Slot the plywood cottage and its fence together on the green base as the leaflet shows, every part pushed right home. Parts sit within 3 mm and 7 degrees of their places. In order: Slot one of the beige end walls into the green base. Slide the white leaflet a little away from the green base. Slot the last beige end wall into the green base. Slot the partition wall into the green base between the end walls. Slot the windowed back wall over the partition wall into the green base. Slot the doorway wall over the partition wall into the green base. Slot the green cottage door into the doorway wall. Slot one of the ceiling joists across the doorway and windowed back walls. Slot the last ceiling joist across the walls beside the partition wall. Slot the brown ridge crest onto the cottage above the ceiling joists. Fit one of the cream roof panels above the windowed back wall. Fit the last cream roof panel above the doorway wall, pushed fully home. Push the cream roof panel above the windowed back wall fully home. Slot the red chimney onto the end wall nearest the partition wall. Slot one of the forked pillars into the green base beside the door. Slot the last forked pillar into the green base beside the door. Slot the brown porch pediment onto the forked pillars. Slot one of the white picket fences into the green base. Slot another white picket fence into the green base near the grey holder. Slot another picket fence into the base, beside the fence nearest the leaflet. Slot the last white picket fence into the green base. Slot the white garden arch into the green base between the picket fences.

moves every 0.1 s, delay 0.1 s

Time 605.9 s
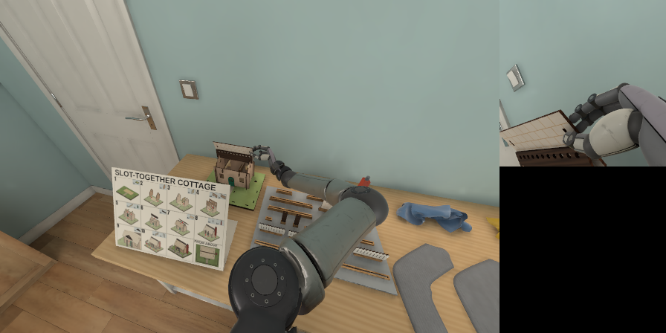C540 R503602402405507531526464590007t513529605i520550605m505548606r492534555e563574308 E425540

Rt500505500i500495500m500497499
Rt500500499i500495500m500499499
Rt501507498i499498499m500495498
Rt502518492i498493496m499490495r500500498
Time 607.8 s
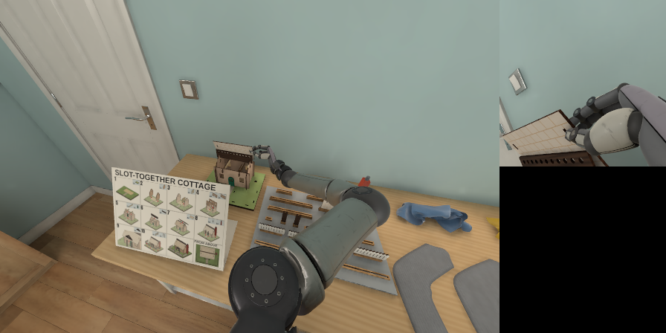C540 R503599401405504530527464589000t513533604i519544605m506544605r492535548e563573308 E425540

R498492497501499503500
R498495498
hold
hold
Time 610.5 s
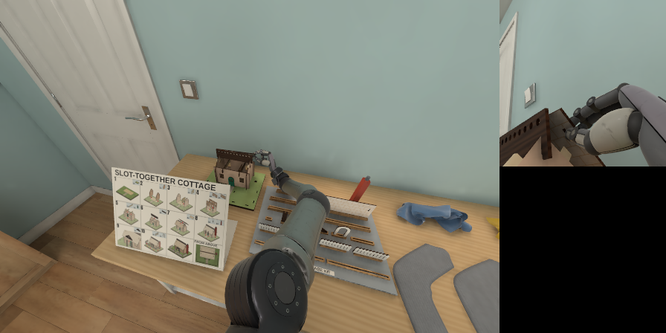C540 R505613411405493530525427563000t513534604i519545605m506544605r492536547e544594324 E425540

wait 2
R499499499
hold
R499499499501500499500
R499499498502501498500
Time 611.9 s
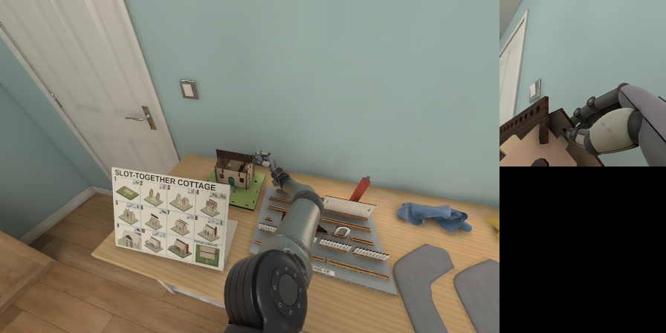C540 R505616411404499529519423561000t513534604i519545605m506544605r492536547e541596325 E425540

R499500498499496496500
R499499497499496496500
R498498497499496497500
R499498498499496497500
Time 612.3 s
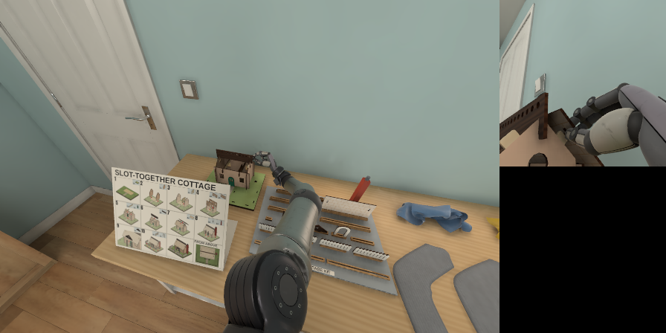C540 R505617411403504525513423562000t513534604i519545605m506544605r492536547e540595326 E425540

R498498497499496497500
R498500496t501527486m498487492
R498501495
R498503495500500501500
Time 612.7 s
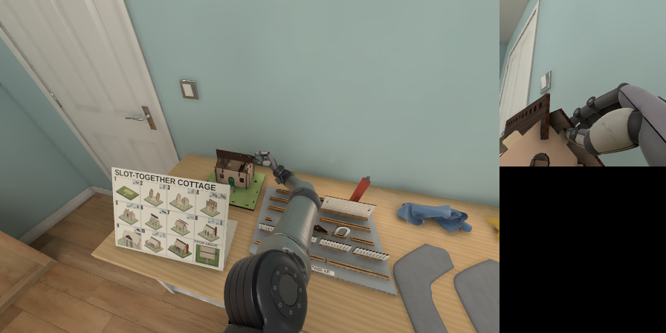C540 R505617411402507521508423564000t513533604i519545605m506544605r492536547e539594326 E425540

R498503494
R498503494501501502500e504506495
R498503495
R499498499500500499500m497485491
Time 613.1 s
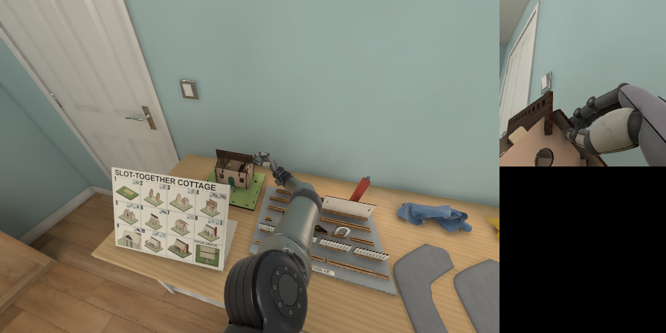C540 R505618410402505521510423563000t513534604i519545605m507544605r492536547e540595326 E425540

hold
hold
hold
Rm499486493
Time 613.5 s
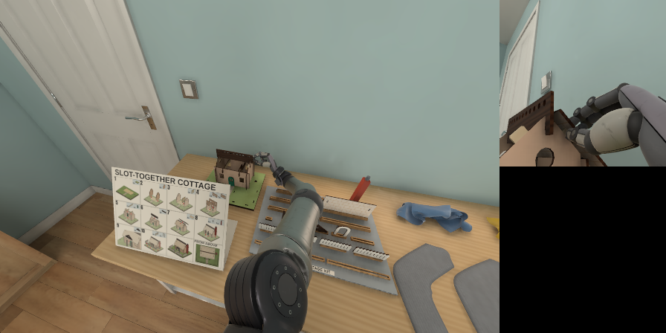C540 R505617410402506521509423564000t512534604i519545605m505544605r492536547e540595325 E425540

hold
Rt500517493i499492497m500492496
Rt500503499i500499499m500498499
Rt500499500i500501500m500501500
Rt500498500i500503500m500503500
Rt500497499i500504500m500504499
Rt500495499i500507500m500508499r500499501
Rt500495500i500505500r500499504
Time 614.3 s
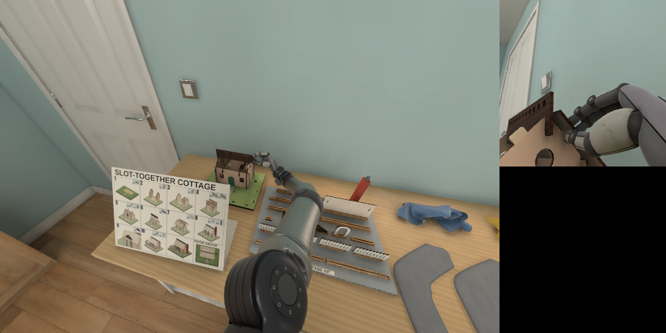C540 R505617410402506521509423564004t512530604i520547605m505547605r492536547e540595326 E425540

hold
Rm500502501r500499505
Rr500499505
Ri500501500
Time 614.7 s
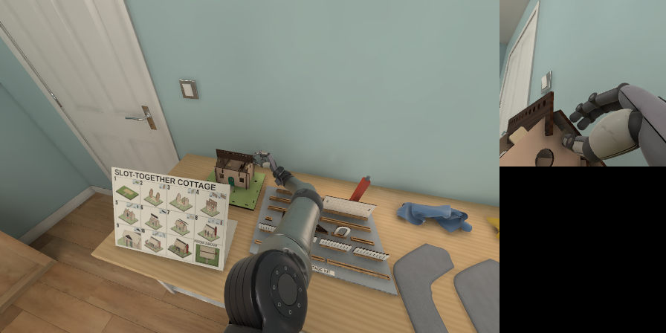C540 R505617410402506521509423564015t512526604i520552605m505553605r492535551e540595326 E425540

Rr500500503
R501499498
R506499497
R512498495
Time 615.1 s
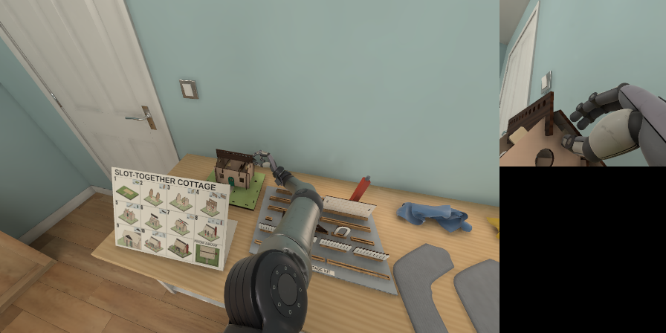C540 R505617410402506521509423564016t512525604i520553605m505554605r492534555e540595326 E425540

R514496494
R516492493500501499500
R517488492499502497500e516477496
R520484490498504493500
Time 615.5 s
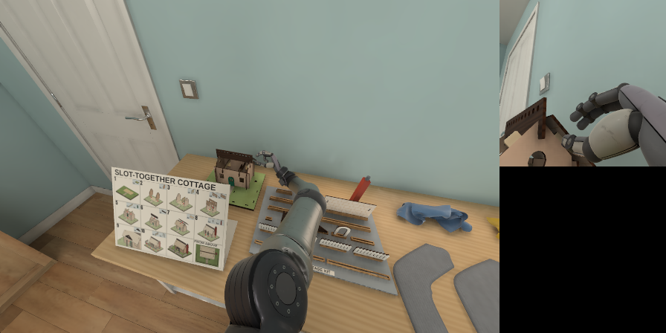C540 R510616408403506521509423564016t512525604i520553605m505554605r492534555e543593325 E425540

R524483487497507489500
R528482484496509486500t500499500i500501501m500501500
R531484481496510485500
R530486481496509485500i500501500
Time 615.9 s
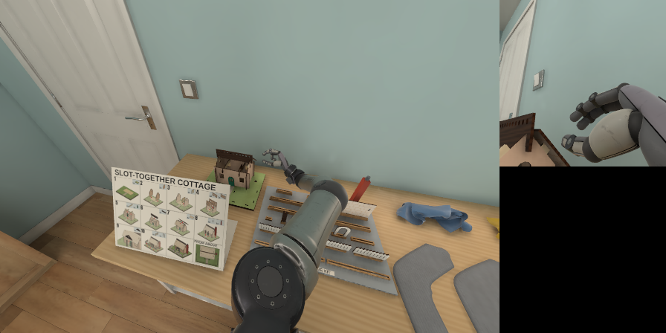C540 R518612405406518528506425566016t512525604i520554605m505554605r492534555e552579320 E425540

R527490482496508487500e519465476
R521493486496506489500e514475480
R512496491
hold
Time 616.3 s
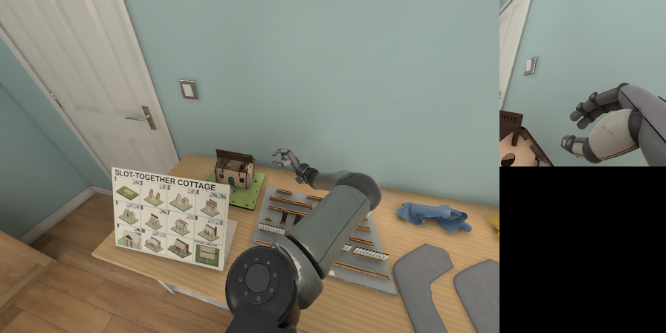C540 R528609399413534536501428569018t512524605i520554605m505554606r492534555e560567312 E425540

hold
hold
hold
Re495496506
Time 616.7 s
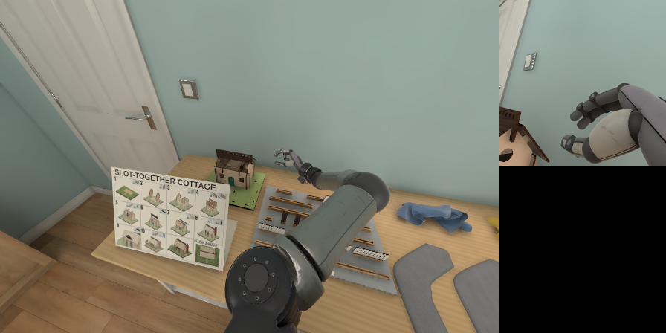C540 R530609399414536537499428570018t512524605i520554605m505554606r492534555e561565311 E425540

Re488489512
Re483486517
Re479486520
Re478487519
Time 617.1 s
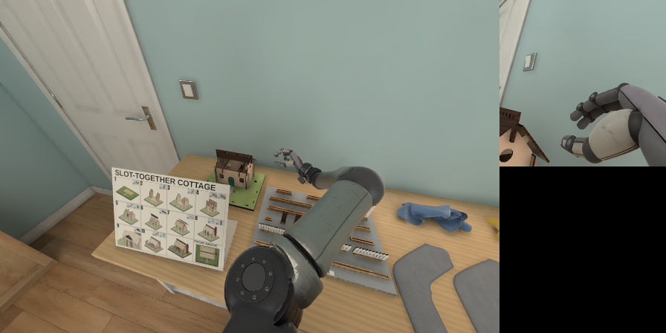C540 R530609399414536537499428570018t512524605i520554605m505554606r492534555e558562314 E425540

Re481491516
R499499499
hold
hold
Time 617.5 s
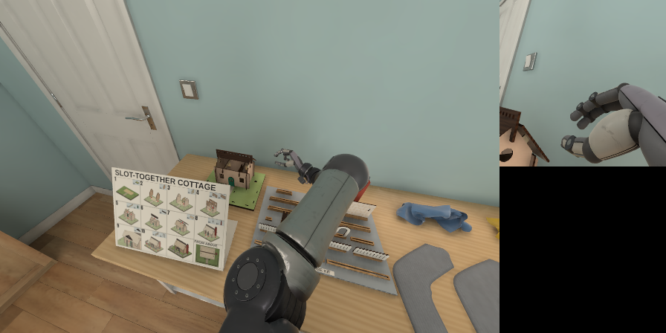C540 R530609399414536536499428570018t512524605i520554605m505555606r492534555e552559319 E425540

hold
R499497499
R499491499e498492501
R499482499e498483501
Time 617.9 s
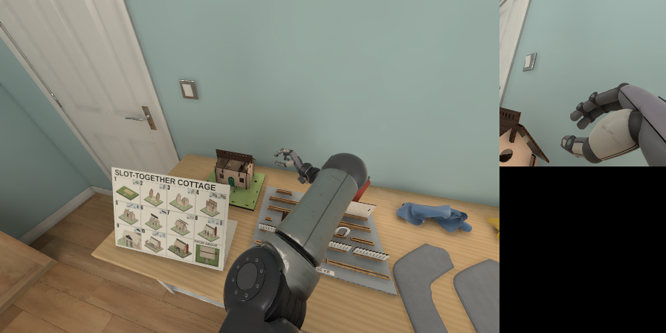C540 R530609399414536537500428570018t512524605i520554605m505555606r492534555e551559319 E425540

R498473499e499475500
R498469499e500471499
R499469499e500471500
R499470499e500472500
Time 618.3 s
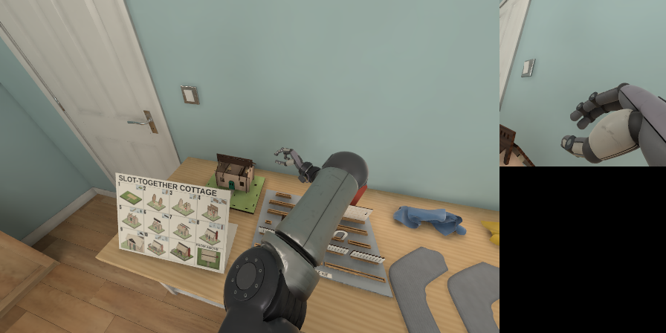C540 R530607399414536537500428570018t512524605i520554605m505555606r492534555e551559319 E425540

R498471499e499473501
R498473499e499474501
R498478499e499478502
R499486499e499486502
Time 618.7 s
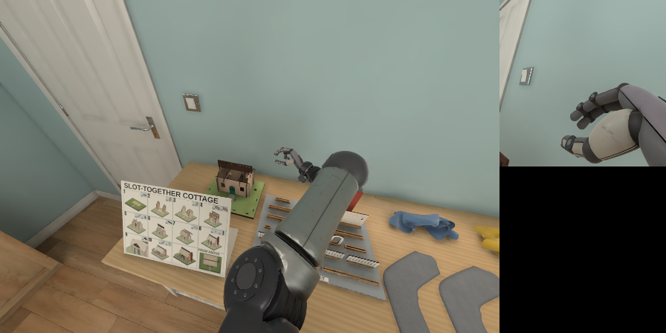C540 R530607398414536537499428570018t512524605i520554605m505555606r492534555e551558319 E425540

hold
hold
hold
hold
R504498496499502497500
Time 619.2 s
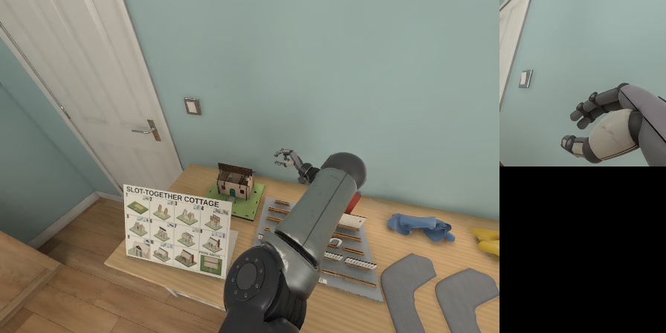C540 R530609398414536537499428570018t512524605i520554605m505555606r492534555e551558320 E425540

R509497493498504495500
R516496488496506492500
R521496485495507490500
R527496481494508488500
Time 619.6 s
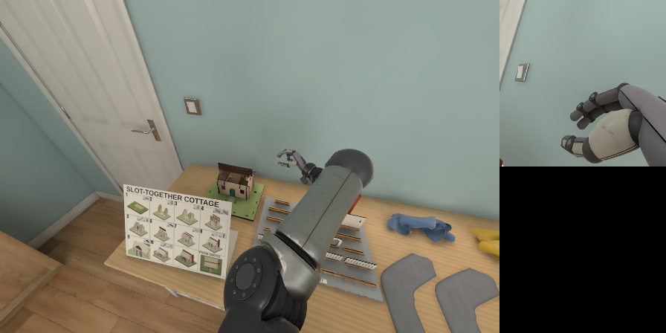C540 R534608396419543539499431572018t512524605i520554605m505555606r492534555e552555318 E425540

R531497478493509487500
R535498476491510485500
R537499474490511484500e492470489
R539500473489512484500e483471497
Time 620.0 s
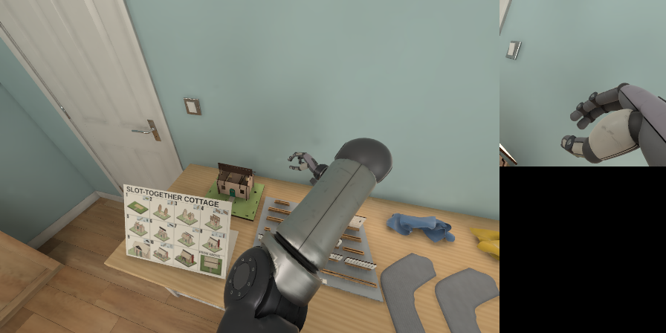C540 R546608389431558543496438578018t512524605i520554605m505555606r492534555e552545313 E425540

R539502472489512484500e478476504
R540504473488512484500e478481506
R539505473487512485500e479487508
R540506473487512486500e480492510
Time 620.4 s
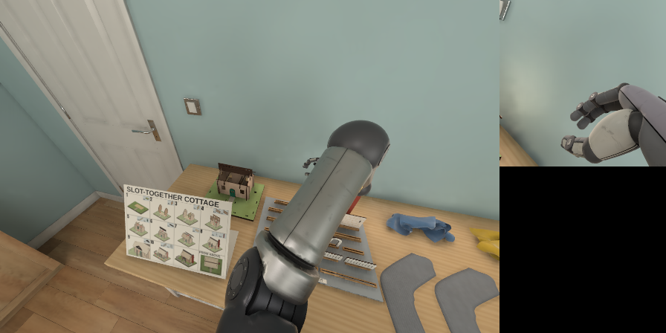C540 R560610380450576543498450586018t512524605i520554605m505555606r492534555e546536312 E425540

R540508472486512486500e483495510
R539510473486512486500
R539512474485512487500
R538515474485512487500
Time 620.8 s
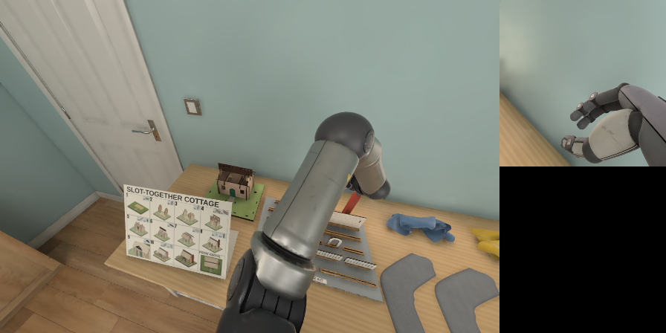C540 R575614371470589535504464593018t512524605i520554605m505555606r492534555e540534315 E425540

R537517475484512488500
R535520476484512488500
R533524478484512489500
R529527481485511490500
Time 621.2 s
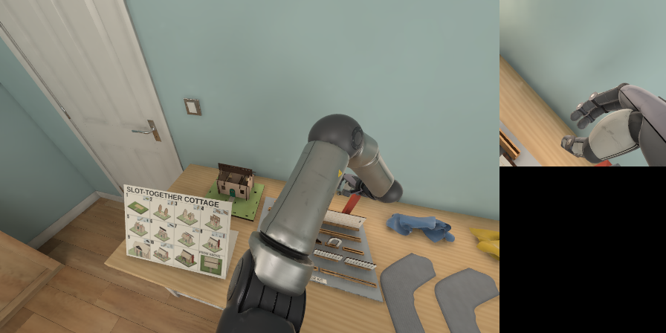C540 R589621362487597520513481597018t512524605i520554605m505555606r492534555e538536318 E425540

R524528484486510492500
R517528488489508494500
R511526492491507495500
R505522495493505496500
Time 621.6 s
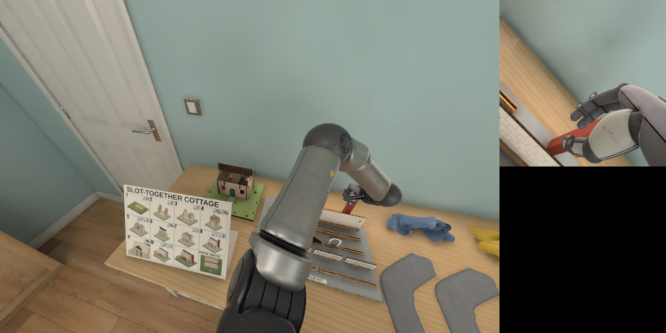C540 R598631356497600506523495597018t512524605i520554605m505555606r492534555e538542323 E425540

R502517497495503497500
R500511498497502498500
R499505499
hold
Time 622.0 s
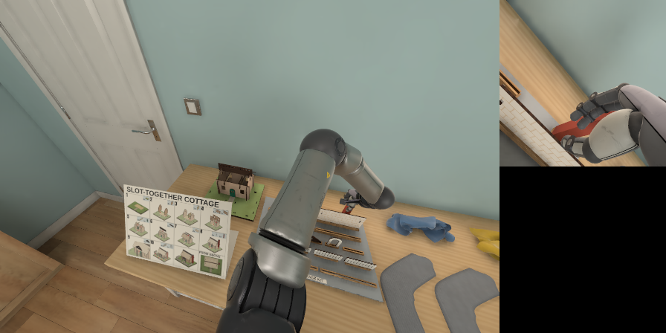C540 R599637355500600500527500596018t512524605i520554605m505555606r492534555e538547325 E425540

hold
hold
R499505500
R498513500500499500500
R498521500
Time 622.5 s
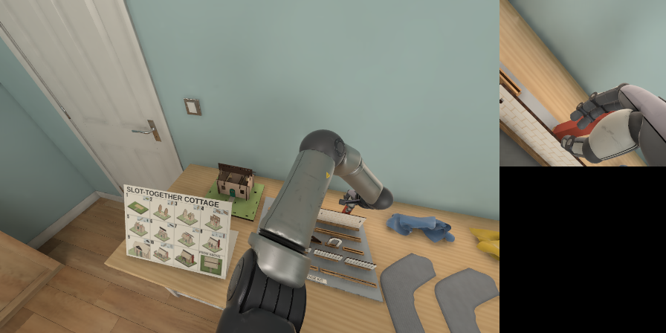C540 R599638355500600500527500596018t512524605i520554605m505555606r492534555e538547325 E425540

R498525500
R498524500e507517502
R498522499t501505500i500497500m500495500e507516501
R498517499i500496500
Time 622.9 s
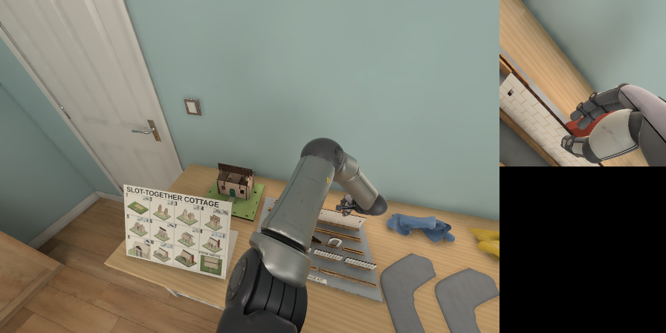C540 R599647356500600500527500596018t512524605i520554605m505554606r492534555e540553326 E425540

R498513499t500505500i500496500m500494500
R499507500t500505500i500496500m500494500
Rt500504500i500496500m500494500
Rt500505500i500495500m500494500
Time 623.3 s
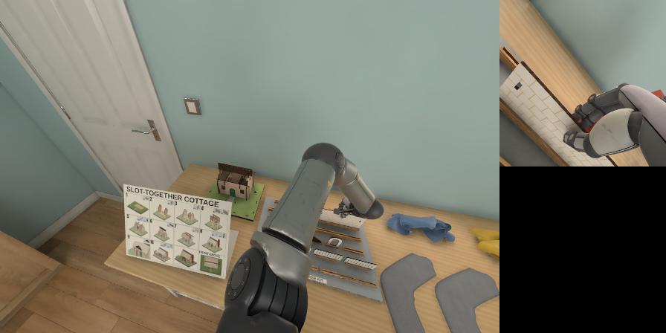C540 R599651356500600500526500596006t513530605i520550605m505547606r492534555e541556327 E425540

Rt500505500i500495500m500495499
Rt500500499i500495500m500499499
Rt500503499i500498500m500497499
Rt501508497i499498499m500495498r500500499
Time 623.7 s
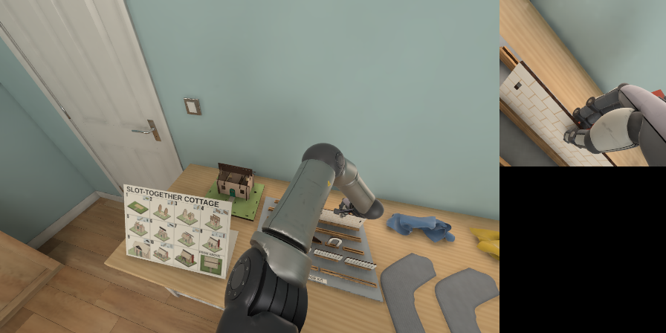C540 R599651356500600500527500596002t513531605i520545606m505545606r492534555e541557327 E425540

Rt501514496i499497498m499493497r500500497
Rt501516495i499496498m499492496
hold
R498495499i499495498r500500498
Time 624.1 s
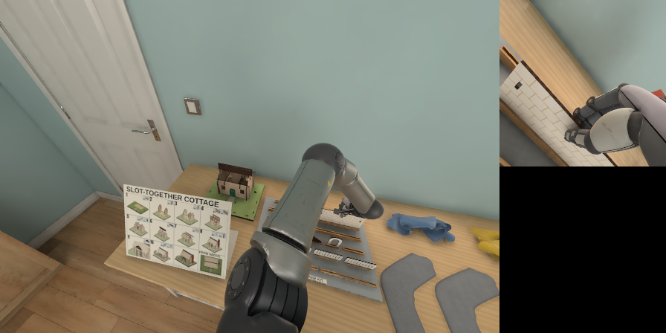C540 R599651356500600500526500596000t513533605i520545605m505545606r492534553e541557327 E425540

R499490499r500500498
R499482499r500500498
R499475499
R497468500r500500498
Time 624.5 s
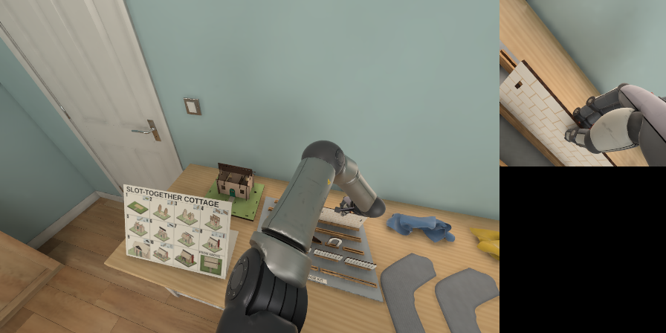C540 R599647356500600500527500596000t513533605i520545605m505545606r492534551e540555326 E425540

R496462501
R493459504
R489456508r500501498
R485457512499500501500
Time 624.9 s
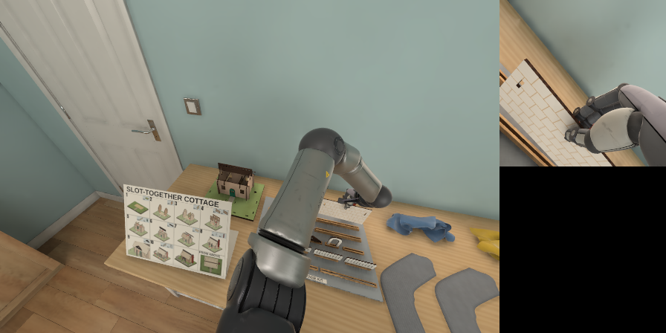C540 R598635357500600500527500596000t513533605i520545605m505545606r492534549e537546325 E425540

R482460514498500501500
R483466513497500501500
R484472512497500501500r500501499
R488480509
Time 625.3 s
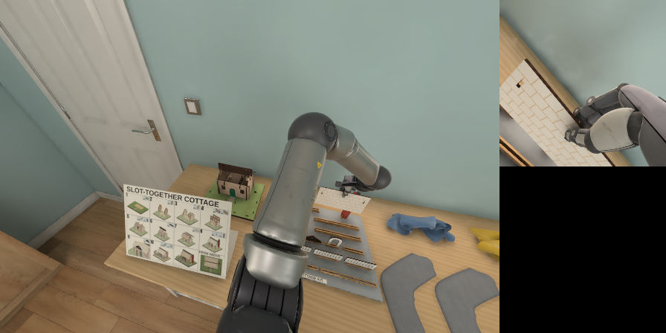C540 R592622361499600497527503596000t513533605i520545605m505545606r492535547e530537324 E425540

R493488505
hold
hold
hold
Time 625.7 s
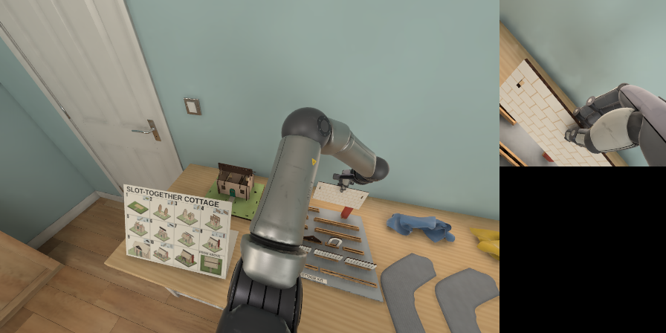C540 R590618363499600496527504596000t513533605i520545605m505545606r492536547e526535324 E425540

hold
R498499499 B506500500
B515500500
B527500500
B537500500
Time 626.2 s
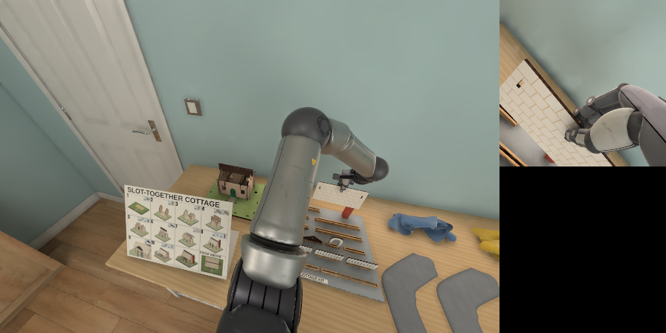C540 R589618363498600496527504596000t513533605i520545605m505545606r492536547e524535324 E425540

B546500499
B553500499
B559499500
B564499500
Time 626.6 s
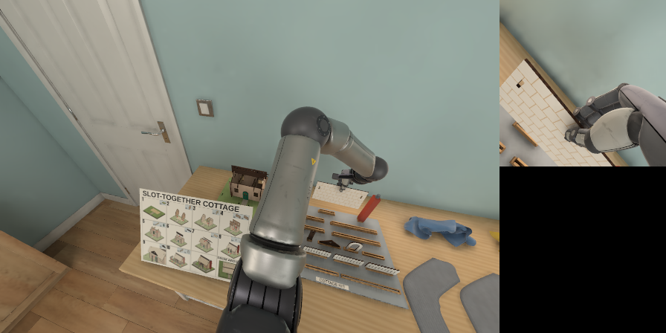C540 R590618363499600496527504596000t513533605i520545605m505545606r492536547e525535324 E425540

B566500499
B567500499
B565500500
B562500500
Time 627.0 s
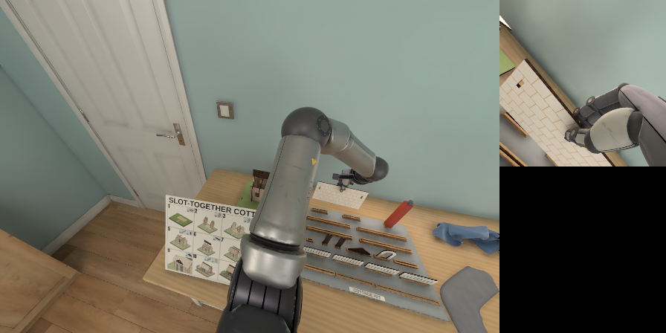C540 R590618363499600496527504596000t513533605i520545605m505545606r492536547e526535324 E425540

B557500500
B551500500
B543500500
B533500499
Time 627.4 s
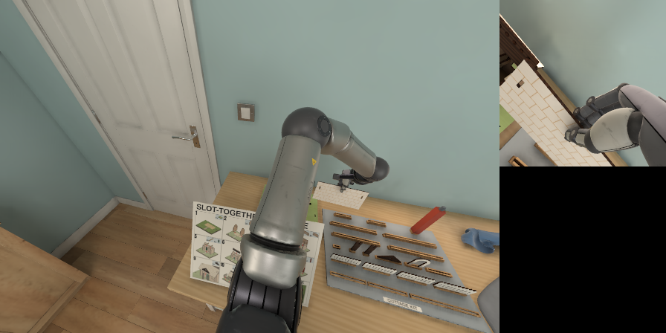C540 R590618363499600496527504596000t513533605i520545605m505545606r492536547e527535323 E425540

R502499498500500500500 B523500499
B512500500
hold
hold
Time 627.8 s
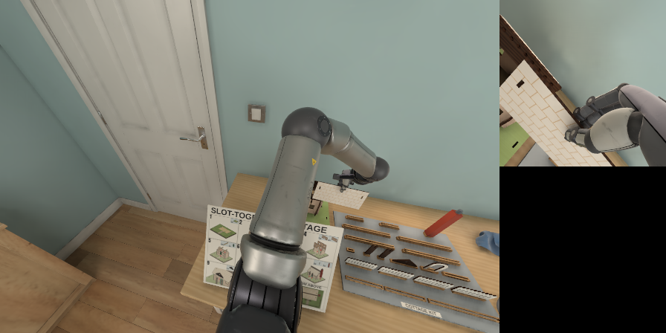C540 R591618363499600496527504596000t513533605i520545605m505545606r492536547e527535323 E425540

R501499499
hold
hold
R494493502499500500500
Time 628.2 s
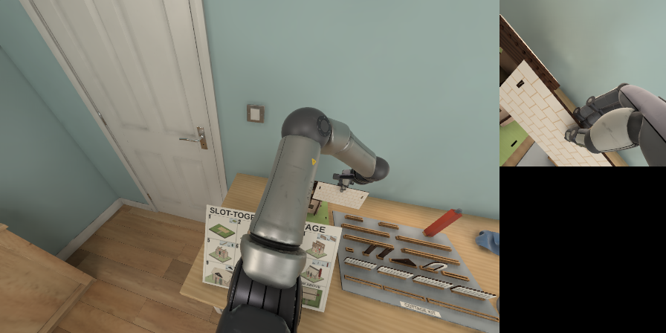C540 R590618363499600496527504596000t513533605i520545605m505545606r492536547e526535324 E425540

R492488505
R487481510498499500500
R483477513497499501500
R477472517496499501500
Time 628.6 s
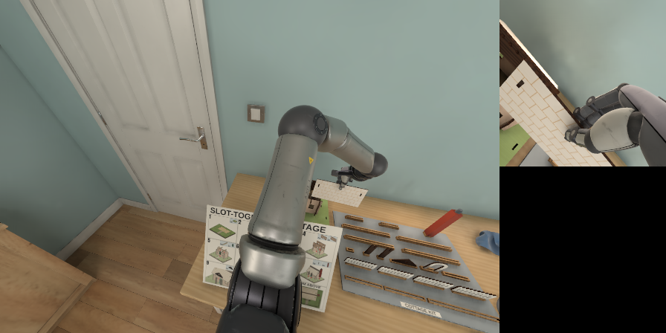C540 R588615365499600495527505596000t513533605i520545605m505545606r492536547e523534324 E425540

R473469521495499501500
R468467526494499501500
R464466530494499502500
R460473533494499502500
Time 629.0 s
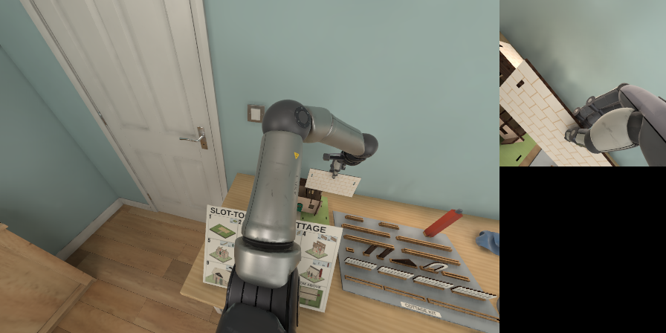C540 R580605372498599489525511596000t513533605i520545605m505545606r492536547e515532324 E425540

R458483534495499501500
R464501529
R472517522499499500500
R482527513
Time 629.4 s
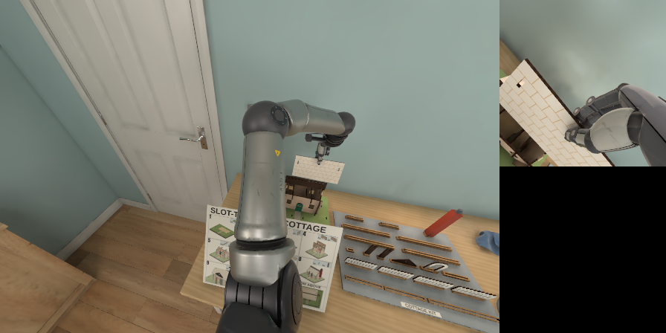C540 R567599383497598483524517595000t513533605i520545605m505545606r492536547e506533326 E425540

R490529507
R495525502
R498519500
R498511499
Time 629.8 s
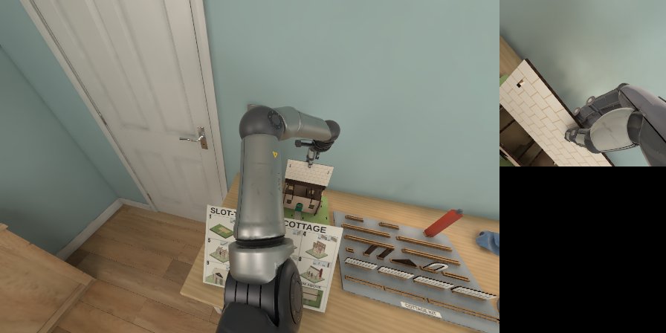C540 R562608387496598483523518596000t513533605i520545605m505545606r492536547e505536328 E425540

hold
hold
hold
R500500499
